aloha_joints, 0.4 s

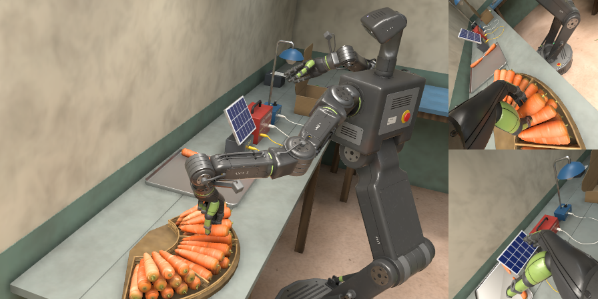R joints 82 33 -62 138 -133 91 -30, 415 10 389, 30 82 -49, 86 -45 -24, 96, tips 15 -12 123, 21 106 124, 4 106 125, -13 107 122, -28 104 102. L joints -58 62 78 45 88 -111 -130, 16 723 135, -10 13 -99, -46 87 16, 25, tips 15 -27 124, 24 -68 125, 7 -66 125, -10 -42 56, -22 -42 51. Torso joints 463. Base. Camera -881 1528 915, 67 -62 -41, -64 -76 9
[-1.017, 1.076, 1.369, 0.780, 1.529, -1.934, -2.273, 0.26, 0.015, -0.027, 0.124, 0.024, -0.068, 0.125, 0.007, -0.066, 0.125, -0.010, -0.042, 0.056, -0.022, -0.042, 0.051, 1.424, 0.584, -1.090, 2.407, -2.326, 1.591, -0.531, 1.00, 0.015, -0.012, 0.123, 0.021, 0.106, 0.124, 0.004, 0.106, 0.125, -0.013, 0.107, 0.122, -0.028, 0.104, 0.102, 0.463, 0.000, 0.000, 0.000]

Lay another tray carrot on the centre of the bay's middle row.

[-1.012, 1.072, 1.365, 0.795, 1.530, -1.932, -2.261, 0.11, 0.016, -0.040, 0.120, 0.023, -0.061, 0.123, 0.006, -0.061, 0.123, -0.010, -0.042, 0.057, -0.021, -0.042, 0.051, 1.424, 0.584, -1.090, 2.407, -2.327, 1.591, -0.531, 1.00, 0.015, -0.012, 0.123, 0.021, 0.106, 0.124, 0.004, 0.106, 0.125, -0.013, 0.107, 0.122, -0.028, 0.104, 0.102, 0.463, 0.000, 0.000, 0.000]
